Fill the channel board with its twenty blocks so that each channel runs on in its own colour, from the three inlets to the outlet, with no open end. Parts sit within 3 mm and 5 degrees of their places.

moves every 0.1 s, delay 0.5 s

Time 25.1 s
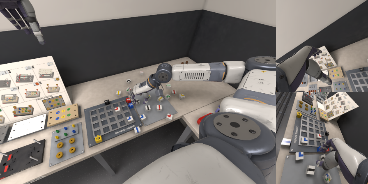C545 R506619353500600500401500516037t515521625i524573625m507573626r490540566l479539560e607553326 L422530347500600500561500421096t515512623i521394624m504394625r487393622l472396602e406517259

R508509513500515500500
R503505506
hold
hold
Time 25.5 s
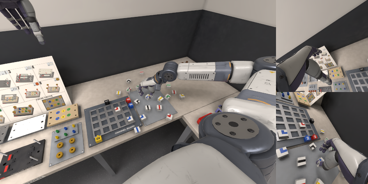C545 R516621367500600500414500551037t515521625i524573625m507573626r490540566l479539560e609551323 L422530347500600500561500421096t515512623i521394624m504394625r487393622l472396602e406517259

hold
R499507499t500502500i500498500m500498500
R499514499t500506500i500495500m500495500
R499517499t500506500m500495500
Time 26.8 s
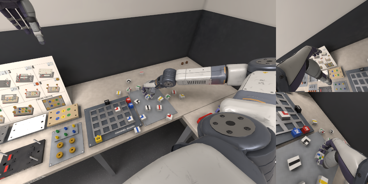C545 R519631373499600500427499568025t515526625i524566626m507566626r490540566l479539560e608553325 L422530347500600500561500421096t515512623i521394624m504394625r487393622l472396602e406517259

R500479500
R498468499500495500500t500509498r500500497l500501498
R495467494500487500500
R492476489500478500500
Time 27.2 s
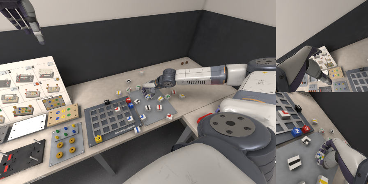C545 R519631373500600500427500568024t515527624i523567625m506566625r490540563l479539557e608553325 L422530347500600500561500421096t515512623i521394624m504394625r487393622l472396602e406517259

R488487485500472500500r499501499l500501499
R486497483500470500500
R484500482500469500500
R484501481499469500500r500501499l500501499
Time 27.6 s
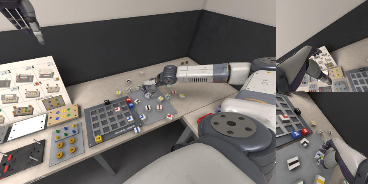C545 R519624372500600500426500567024t515527625i523567626m506566626r491540560l479539555e609551324 L422530347500600500561500421096t515512623i521394624m504394625r487393622l472396602e406517259

R485500480499469500500
R485500480500469501500
R485500481500469501500e485506515
R485501481500469500500e483505516
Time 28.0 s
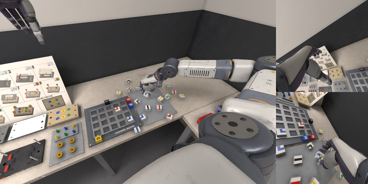C545 R515618367500600500408500540024t515527625i523567626m506566626r490541558l479541553e609551324 L422530347500600500561500421096t515512623i521394624m504394625r487393622l472396602e406517259

R484500481500469500500
R485500481500469500500
R485500481500469500500
R485500481500469500500
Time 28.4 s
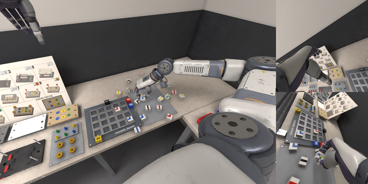C545 R509618360500600500400500500024t515527625i523567626m506566626r490542558l478542552e605554328 L422530347500600500561500421096t515512623i521394624m504394625r487393622l472396602e406517259

R484500481500469500500
R484500482500469500500
R484500481500470499500e469507517
R485500481500470499500e468506516
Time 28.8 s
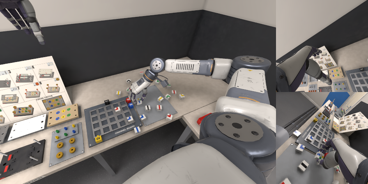C545 R503618352500600500408500460024t515527625i523567626m506566626r490542558l478542552e598556334 L422530347500600500561500421096t515512623i521394624m504394625r487393622l472396602e406517259

R485500481500469499500e464505516
R485501481500469500500
R485503481499470500500
R485505481499470500500
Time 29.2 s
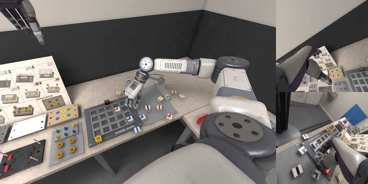C545 R497618345499600500433500426024t515527625i523567626m506566626r490542558l478542552e587560341 L422530347500600500561500421096t515512623i521394624m504394625r487393622l472396602e405517259

R485506481500470500500
R485506481500469500500
R486506483500469500500e460504506
R488506486500472499500e464503504
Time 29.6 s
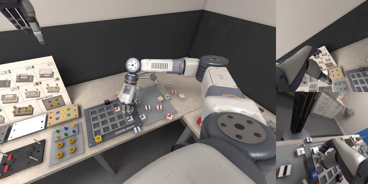C545 R492618338500600500468500405024t515527625i523567626m506566626r490542558l478542552e574562346 L422530347500600500561500421096t515512623i521394624m504394625r487393622l472396602e406517259

R491506490500477500500e471503502
R495505493500484500500e481502501
R499503497500492500500
R500501499
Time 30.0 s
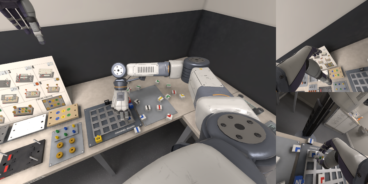C545 R486621330500600500508500400024t515527625i523567626m506566626r490542558l478542552e560566350 L422530347500600500561500421096t515512623i521394624m504394625r487393622l472396602e406517259

hold
hold
R500508500500499500500
R500515501500498500500
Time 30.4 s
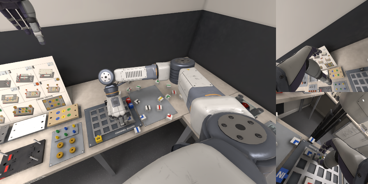C545 R482623326500600500539500408024t515527625i523567626m506566626r490542558l478542552e549567351 L422530347500600500561500421096t515512623i521394624m504394625r487393622l472396602e406517259

R501517500
R500513500500499500500
R500508500
R500504500t500506499i500497499m500496499r500501500
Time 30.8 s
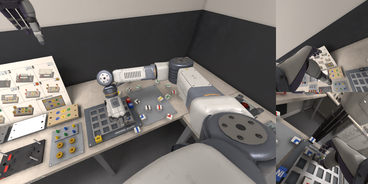C545 R482623326500600500541500409024t515527625i523567626m506566626r490542558l478542552e548567351 L422530347500600500561500421096t515512623i521394624m504394625r487393622l472396602e405517259

Rt500502500i500499500m500499500r500501500
Rt500499500i500501500m500501500r500499500
R500499500t500497500i500504500m500503500r500499500
Rt500497500i500504500m500504500
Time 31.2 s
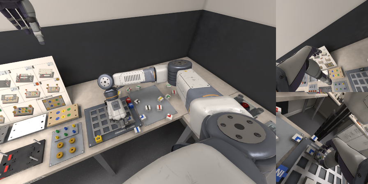C545 R482629326500600500543500410024t515527625i523567626m506566626r490542558l478542552e547570350 L422530347500600500561500421096t515512623i521394624m504394625r487393622l472396602e406517259

hold
R500500500i500501500r500500502l500499501
Ri500499500l501497503
R500494500i500499500r500499506l501498504
R500483500l500499502
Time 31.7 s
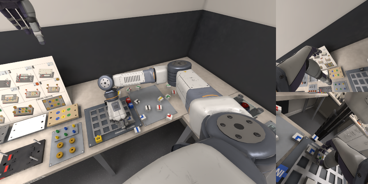C545 R482629326500600500543500410028t515525625i524568626m506568626r490541558l478542552e547570350 L422530347500600500561500421096t515512623i521394624m504394625r487393622l472396602e406517259

R506475502t500497500i500503500m500503500r500500504l500500502
R516475505500499500500r500500502l500500502
R530481509500498500500r500500502
R543492512500498500500l500500502e540489497
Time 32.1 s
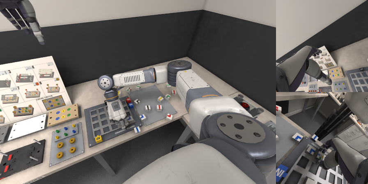C545 R482629326500600500543500410032t515523625i524570626m506571626r490541559l479540554e547570350 L422530347500600500561500421096t515512623i521394624m504394625r487393622l472396602e406517259

R549502514500498500500e545491494
R548510513500498500500l500500502
R539513511500498500500
R529514508500498499500
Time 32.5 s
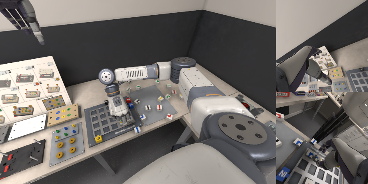C545 R486621327500600500544500410037t515521625i524573626m506573626r490540564l479539557e550567351 L422530347500600500561500421096t515512623i521394624m504394625r487393622l472396602e406517259

R517511505
R508507503
hold
hold
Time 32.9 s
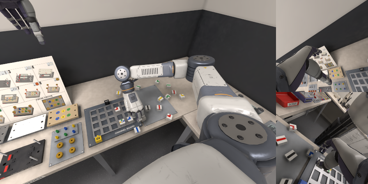C545 R504622332499600500546500411038t515521625i524573626m506573626r490540566l478539559e566563349 L422530347500600500561500421096t515512623i521394624m504394625r487393622l472396602e405517259

hold
R500497500
R500495500
hold
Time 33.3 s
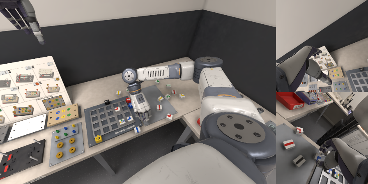C545 R510625334500600500547500412038t515520625i524573626m506573626r490540566l478539560e573564347 L422530347500600500561500421096t515512623i521394624m504394625r487393622l472396602e406517259

R499499500
R499501500
R499502500
hold
hold
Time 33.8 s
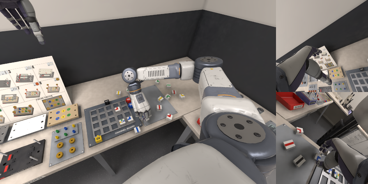C545 R510624334500600500547500412038t515520625i524573626m506573626r490540566l478539560e573564347 L422530347500600500561500421096t515512623i521394624m504394625r487393622l472396602e406517259

hold
R500499500
R500497500
R500498500
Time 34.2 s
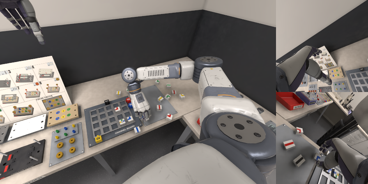C545 R510624334500600500547500412038t515520625i524573626m506573626r490540566l478539560e573564347 L422530347500600500561500421096t515512623i521394624m504394625r487393622l472396602e406517259

R500500499
R500502499
hold
R500501500
hold
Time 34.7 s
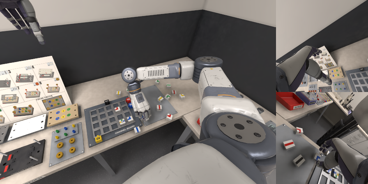C545 R510624334500600500547500412038t515520625i524573626m506573626r490540566l478539560e573564347 L422530347500600500561500421096t515512623i521394624m504394625r487393622l472396602e406517259

hold
R500499500
R500498500
hold
R500500500
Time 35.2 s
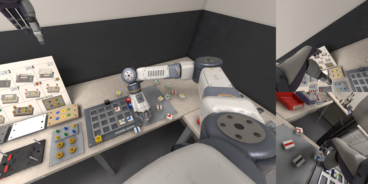C545 R510624334500600500547500412038t515520625i524573626m506573626r490540566l478539560e573564347 L422530347500600500561500421096t515512623i521394624m504394625r487393622l472396602e406517259

R500501500
R500502500
hold
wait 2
R500499500
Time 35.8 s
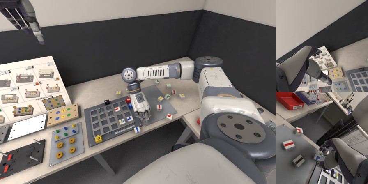C545 R510624334500600500547500412038t515520625i524573626m506573626r490540566l478539560e573564347 L422530347500600500561500421096t515512623i521394624m504394625r487393622l472396602e406517259

R500497500
R500498500
R500500500
R500502500
R500502500
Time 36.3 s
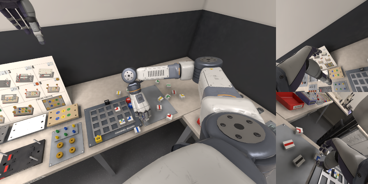C545 R510625334500600500547500412038t515520625i524573626m506573626r490540566l478539560e573564347 L422530347500600500561500421096t515512623i521394624m504394625r487393622l472396602e406517259

hold
hold
hold
R500499500
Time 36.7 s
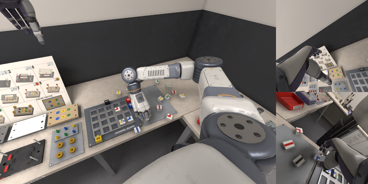C545 R510624334500600500547500412038t515520625i524573626m506573626r490540566l478539560e573564347 L422530347500600500561500421096t515512623i521394624m504394625r487393622l472396602e406517259

R500498500
hold
R500500500
R500501500
R500502500
hold
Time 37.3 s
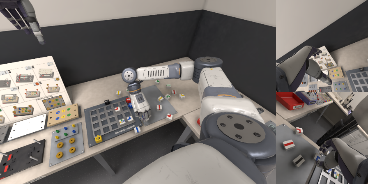C545 R510624334500600500547500412038t515520625i524573626m506573626r490540566l478539560e573564347 L422530347500600500561500421096t515512623i521394624m504394625r487393622l472396602e406517259

hold
hold
R500509500t500502500i500498500m500498500
R501517500t500507500i500494500m500494500
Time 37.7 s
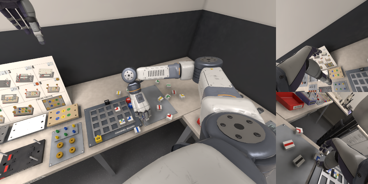C545 R510624334500600500547500412038t515520625i524573626m506573626r490540566l478539560e573564347 L422530347500600500561500421096t515512623i521394624m504394625r487393622l472396602e406517259

R501518500
R500513500t500507500i500494500m500493500
R500507500t500506499i500494499m500493499
Rt500503499i500498500m500498499
Rt501507498i500498499m500497498r500500499l501500499
